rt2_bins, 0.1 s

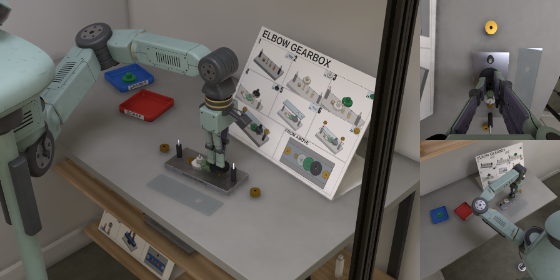R 584 -273 70, 0 0 -100, -100 3 0, 14. Base. Camera -470 -1032 981, 67 50 -55, 59 -81 -2

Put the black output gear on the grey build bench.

0 128 128 134 128 128 128 240 128 128 128
